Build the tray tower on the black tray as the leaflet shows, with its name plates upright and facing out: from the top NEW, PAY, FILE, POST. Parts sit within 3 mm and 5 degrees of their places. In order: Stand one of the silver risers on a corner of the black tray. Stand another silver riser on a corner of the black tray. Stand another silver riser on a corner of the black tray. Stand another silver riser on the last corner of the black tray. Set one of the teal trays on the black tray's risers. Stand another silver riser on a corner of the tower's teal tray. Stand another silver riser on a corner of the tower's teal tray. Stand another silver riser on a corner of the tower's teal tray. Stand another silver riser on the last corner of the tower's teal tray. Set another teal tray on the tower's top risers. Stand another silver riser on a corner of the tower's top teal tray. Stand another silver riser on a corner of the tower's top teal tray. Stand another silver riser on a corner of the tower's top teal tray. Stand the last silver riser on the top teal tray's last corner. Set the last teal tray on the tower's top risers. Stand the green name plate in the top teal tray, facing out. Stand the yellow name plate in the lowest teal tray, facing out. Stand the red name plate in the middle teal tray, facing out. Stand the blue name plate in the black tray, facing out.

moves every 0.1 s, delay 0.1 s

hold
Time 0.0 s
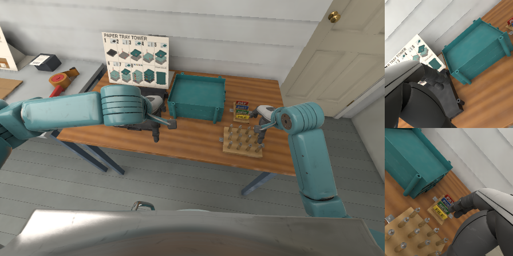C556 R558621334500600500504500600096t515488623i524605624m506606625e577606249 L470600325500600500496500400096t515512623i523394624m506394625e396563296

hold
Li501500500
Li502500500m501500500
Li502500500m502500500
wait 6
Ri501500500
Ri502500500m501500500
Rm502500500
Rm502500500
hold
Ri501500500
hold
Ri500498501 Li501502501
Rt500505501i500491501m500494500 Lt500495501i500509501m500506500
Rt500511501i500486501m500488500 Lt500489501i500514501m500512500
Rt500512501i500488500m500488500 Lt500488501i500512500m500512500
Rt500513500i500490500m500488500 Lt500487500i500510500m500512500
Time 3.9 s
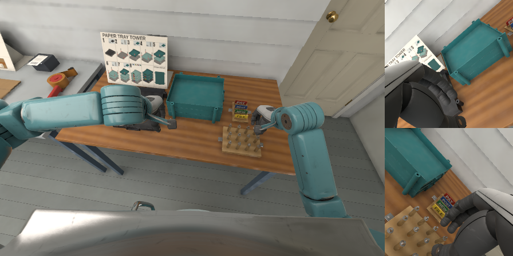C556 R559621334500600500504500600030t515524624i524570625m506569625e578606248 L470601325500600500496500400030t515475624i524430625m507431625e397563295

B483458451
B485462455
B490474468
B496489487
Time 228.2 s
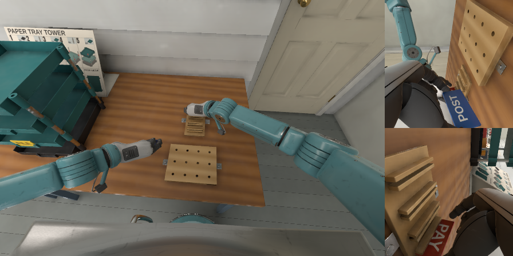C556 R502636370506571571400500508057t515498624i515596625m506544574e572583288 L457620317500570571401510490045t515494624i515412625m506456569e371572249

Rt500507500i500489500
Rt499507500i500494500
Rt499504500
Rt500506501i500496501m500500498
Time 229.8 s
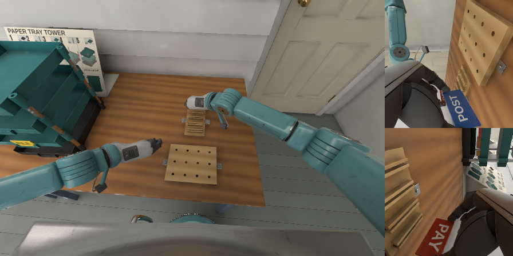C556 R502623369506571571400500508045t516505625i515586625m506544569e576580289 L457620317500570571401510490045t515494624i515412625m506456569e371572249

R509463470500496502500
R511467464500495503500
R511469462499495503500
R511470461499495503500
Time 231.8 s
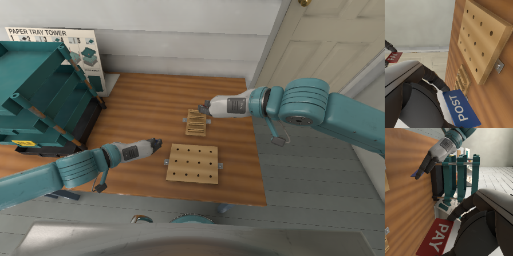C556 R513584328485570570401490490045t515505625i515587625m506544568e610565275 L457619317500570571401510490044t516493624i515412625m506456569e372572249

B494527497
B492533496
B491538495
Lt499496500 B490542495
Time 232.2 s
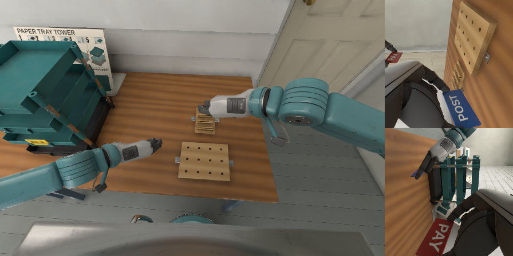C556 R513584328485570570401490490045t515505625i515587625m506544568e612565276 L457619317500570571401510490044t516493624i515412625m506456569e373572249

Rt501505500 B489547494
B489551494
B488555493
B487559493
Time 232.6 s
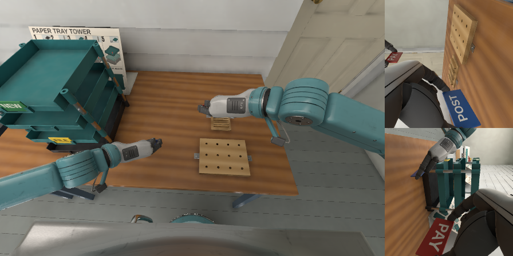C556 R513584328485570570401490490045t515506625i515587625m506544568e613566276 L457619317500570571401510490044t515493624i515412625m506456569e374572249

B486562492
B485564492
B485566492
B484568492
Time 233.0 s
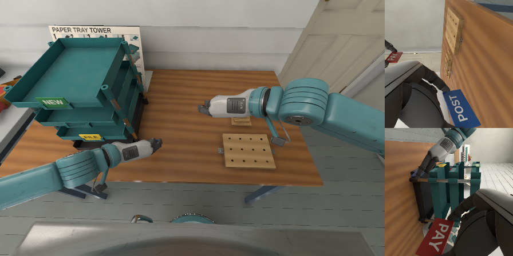C556 R513584328485570570401490490045t515506625i515587625m506544568e613566276 L457619317500570571401510490044t515493624i515412625m506456569e375572250

B484569491
B484569491
B485569491
B485568492
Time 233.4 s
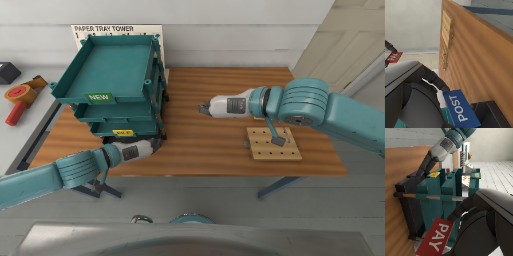C556 R513584328486570570401490490045t515506625i515587625m506544568e613566276 L457619317500570571401510490044t515493624i515412625m506456569e375572250

B485567492
B485566492
B485564492
B486561492
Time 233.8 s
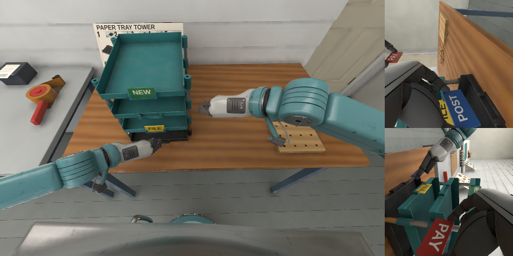C556 R513584328486570570401490490045t515506625i515587625m506544568e613566276 L457619317500570571401510490044t515493624i515412625m506456569e375572250

B487557493
B488553493
B489550494
B490546495
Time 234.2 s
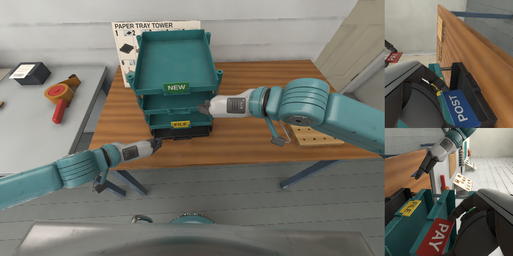C556 R513584328486570570401490490045t515506625i515587625m506544568e612566276 L457620317500570571401510490044t515493624i515412625m506456569e374572249

B490540495
B491535495
B493530496
B495524497
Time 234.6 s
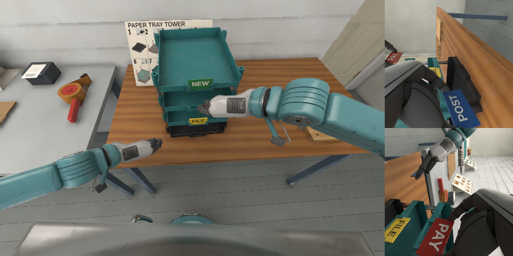C556 R513584328486570570401490490045t515506625i515587625m506544568e611566276 L457619317500570571401510490044t515493624i515412625m506456569e373572249

B496518498
B497513499
B498507499
hold
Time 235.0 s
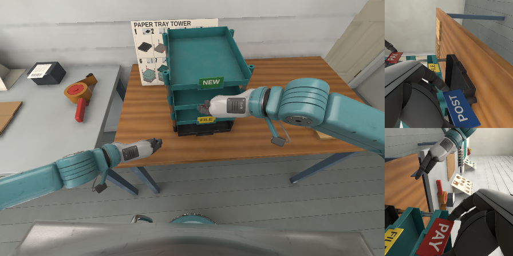C556 R513584328486570570401490490045t515506625i515587625m506544568e610566275 L457619317500570571401510490044t515493624i515412625m506456569e372572249

hold
R496500509
R491501519
R491503525
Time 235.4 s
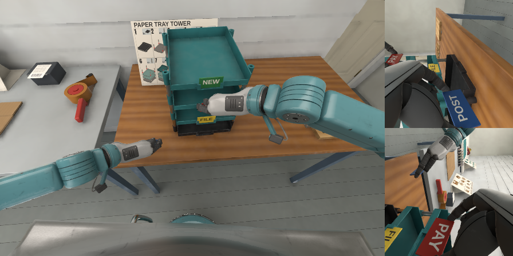C556 R512584330486570570401490490045t515506625i515587625m506544568e609566276 L457619317500570571401510490044t515493624i515412625m506456569e371572249

R494506525
R497508517
R498510508 Lt501496500
R500508502
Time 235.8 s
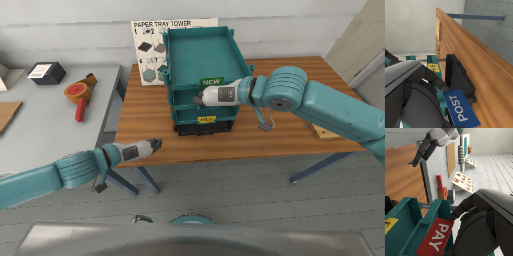C556 R510587339486570570401490490045t515506625i515587625m506544568e604566280 L457620317500570571401510490044t515493624i515412625m506456569e371572249

hold
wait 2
R499499501
R498499504
R498499505
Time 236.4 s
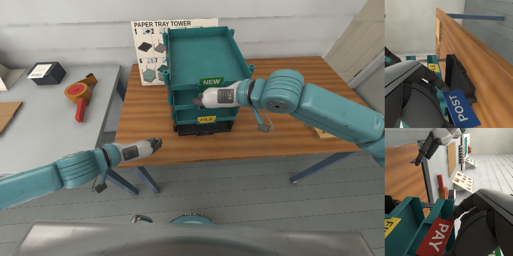C556 R509588339486570570401490490045t515506625i515587625m506544568e604567280 L457619317500570571401510490044t516494624i515412625m506456569e371572249

R499500504
R501500503
R503500502
R505500501499500500500
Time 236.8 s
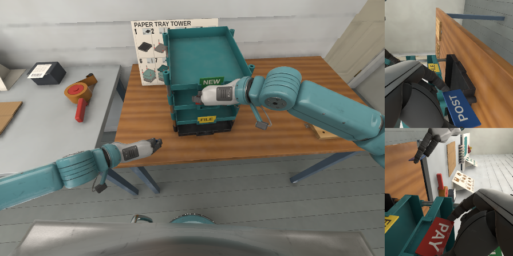C556 R509588341486570570401490490045t515506625i515587625m506544568e603567281 L457620317500570571401510490044t516494624i515412625m506456569e371572249

R506500500
R506501500
R504502500
R502504500
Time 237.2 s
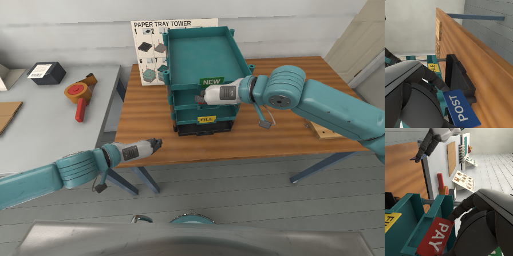C556 R511588341486571569401490490045t515506625i515587625m506544568e605566280 L457620317500570571401510490044t516494624i515412625m506456569e371572249

R500505500
R499505500501500499500
R498505499501500497500
R498505499501500494500
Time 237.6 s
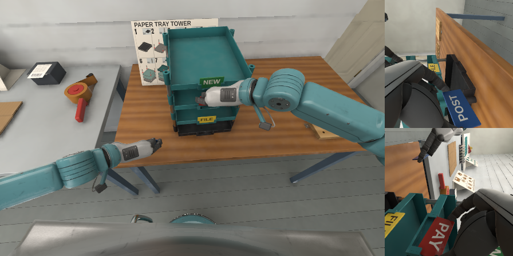C556 R512590341486571569401490490044t515506625i515587625m506544568e605567280 L457620317500570571401510490044t516494624i515412625m506456569e371572249

R497505499500500493500
R497503499500500494500
hold
hold
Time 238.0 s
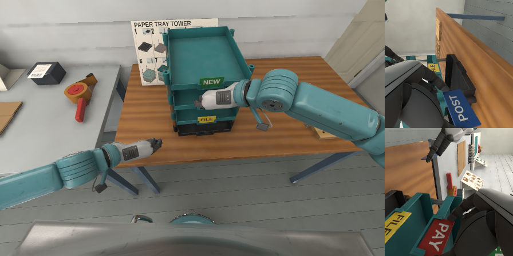C556 R511592341492571570401499490044t515506624i515587625m506544568e602567282 L457620317500570571401510490044t516494624i515412625m506456569e371572249

R500500500
hold
Rt501502500i500497500
Rt500501500i500499500
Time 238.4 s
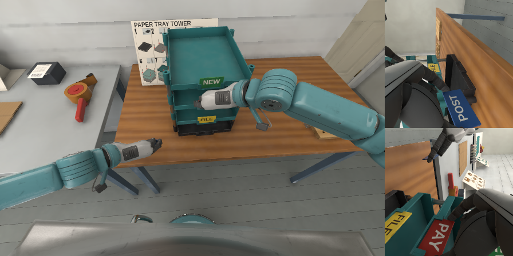C556 R511592341492571570401499490044t515506624i515587625m506544568e602567282 L457619317500570571401510490044t516494624i515412625m506456569e371572249

Rt500499500i500501500
Rt500499500i500502500
Rt500498500i500503500
Rt500497500i500503500
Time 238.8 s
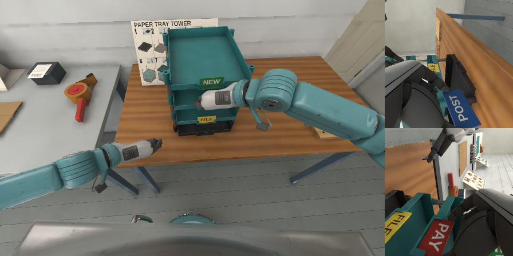C556 R511592341492571570401499490047t516504624i515588625m506544568e602567282 L457620317500570571401510490044t516494624i515412625m506456569e371572249

Rt500493500i500508500m500500502
Rt500495500i500506500m500500504 Lt499496500
Rm500500504
Rt500499500m500500503
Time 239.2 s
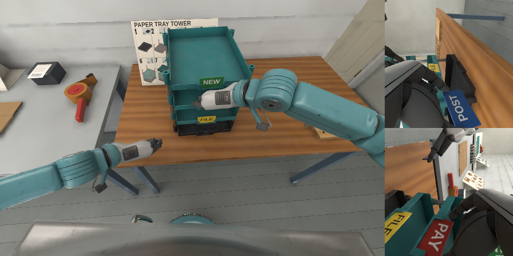C556 R511592341492571570401499490056t516498624i515596625m506543570e602567282 L457620317500570571401510490044t516494624i515412625m506456569e371572249

R501498496m500500502
R501492489
R506486482500501500500m500500501 L505501501
R517483479500503501500 L515502504
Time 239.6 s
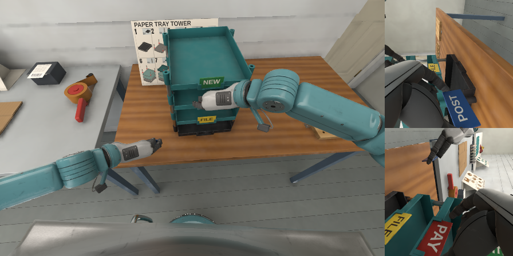C556 R511591339492571570401499490057t515497624i515596625m506543574e603566282 L457620317500570571401510490044t515493624i515412625m506456569e371572249

R528486483500505502500 L526505507
R537492492500508503500 L537507510
R542497499500510503500 L544507512
R544499501501510503500 L546507513
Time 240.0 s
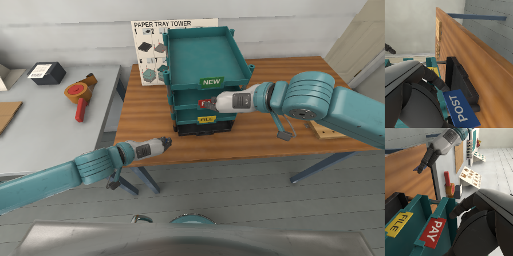C556 R522585332496571570400497498057t515497624i515596625m506543574e613563273 L468622320500570571401510490044t515493624i515412625m506456569e379581254

R541499501501509504500 L545508512
R535500501500508503500 L545508511
R527500501500507502500 L545508512
R519500501500505501500 L546508512
